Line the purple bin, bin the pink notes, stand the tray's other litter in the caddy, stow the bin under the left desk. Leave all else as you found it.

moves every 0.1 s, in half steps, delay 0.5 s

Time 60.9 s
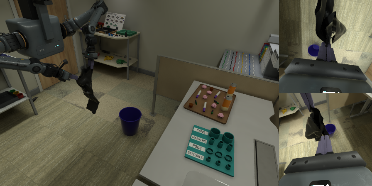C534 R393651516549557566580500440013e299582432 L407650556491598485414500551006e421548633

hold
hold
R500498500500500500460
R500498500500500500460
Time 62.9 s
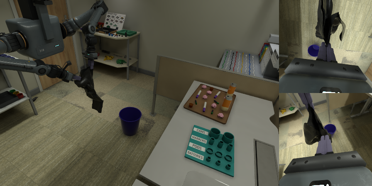C534 R395654521549557566580500440002e305583433 L407650556491598485414500551006e421548633

L500536500474498515500
L500544504468498519500e524590585
L502544502468498519500e518596586
L502542500468498517500e506590578
L500540498468498517500e498586574
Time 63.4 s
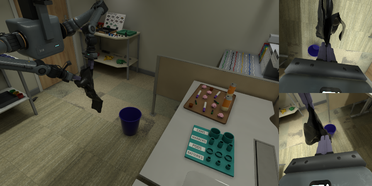C534 R395654520549557566580500440002e305583433 L407651555490598482414500551006e422550636

L498542496468496517500e491582560
L498542494468496517500
L498540490468498517500
L496540488468498517500e489570532
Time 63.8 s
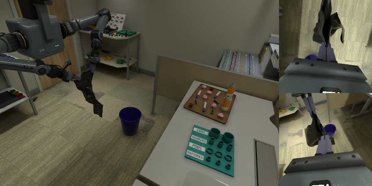C534 R395654521549557566580500440002e305583433 L407661556477588459413500550006e425569653

L494540484468498517500
L492540482468496517500
L492540480468496517500
L489542478468498517500
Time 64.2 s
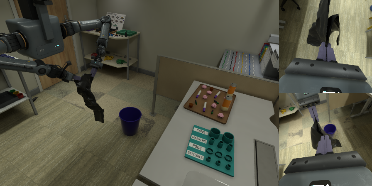C534 R395654521549557566580500440002e305583433 L407670554467573440412500548006e424585664

L489542478468498517500
L490538480470498517540
L494524490482498510540
L498510498494498504540
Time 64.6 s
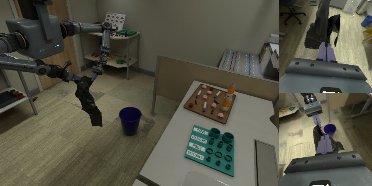C534 R395654521549557566580500440002e305583433 L405678550461552424411500546006e422599666

L502504502500500500540
L500500500500500500534
L498498498
hold
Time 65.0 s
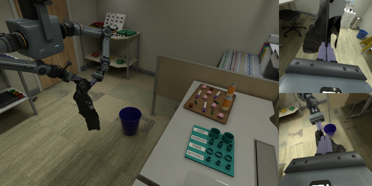C534 R395654521549558566580500440002e306584433 L403685546457531415411500545006e422610662

hold
L500498504500500500520
L505492526
L507484550
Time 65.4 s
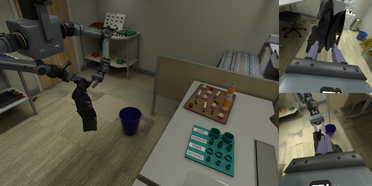C534 R395654520549557566580500440002e305584433 L403686547458531415411500545046e422611663

L509480562
L510480564
R500500500 L509482562
L507482558
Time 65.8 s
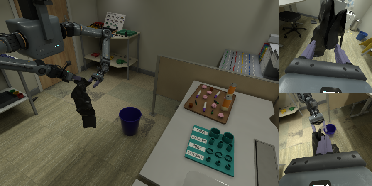C534 R395654520549557566580500440002e305584433 L403685549458531415411500545070e421610665

L505486546
L505490530
L502494514
L500498506
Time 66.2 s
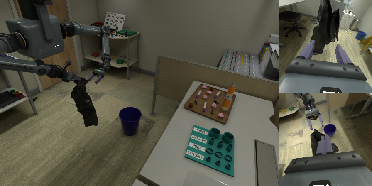C534 R395654521549557566580500440002e305584433 L406681562458531415410500544070e415604676

hold
hold
hold
hold
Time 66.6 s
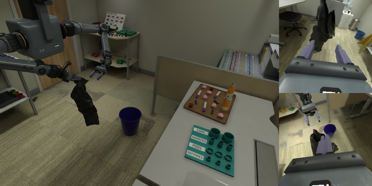C534 R395654521549557566580500440002e305584433 L407679570458531415410500544070e411602682

L486478484514504502468
L471458471528508503500
L467450467534510503500
L465450467534510503500
L463450467534510503500
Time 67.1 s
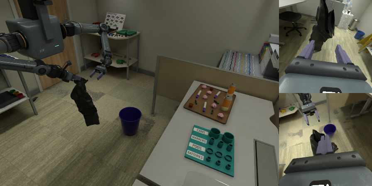C534 R395654521549557566580500440002e305584433 L406679570458531415411500545070e411602682

L463454469534510503500
L463466465530508503500
L461482461524506501500
L459508461514504502500
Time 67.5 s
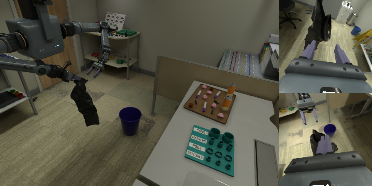C534 R395654521549557566580500440002e305584433 L400669563451548427414487549049e414596679

L461530465
L467536467
L471534471
L475530473
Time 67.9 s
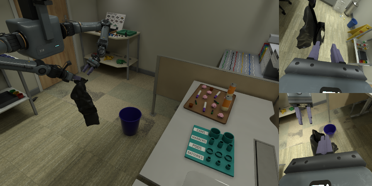C534 R395654521549557566580500440002e305584433 L391661556447562443417474549038e422590667

L479526476
L479524478
L480522480
L486518484
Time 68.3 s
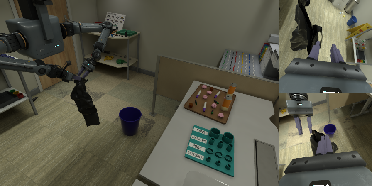C534 R395654521549557566580500440002e305583433 L384668548446563445418472549038e427594657

L490512490
L494508494
hold
hold
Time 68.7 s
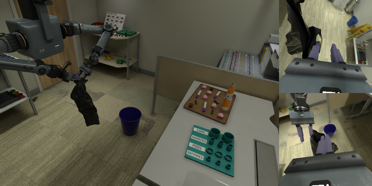C534 R395654521549557566580500440002e305584433 L379674543446563445418473549038e429598650

L500500500500500500462
hold
hold
hold
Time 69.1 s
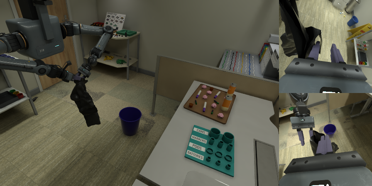C534 R395654521549557566580500440002e305584433 L377676542446563444417473549038e430600648

hold
hold
hold
hold
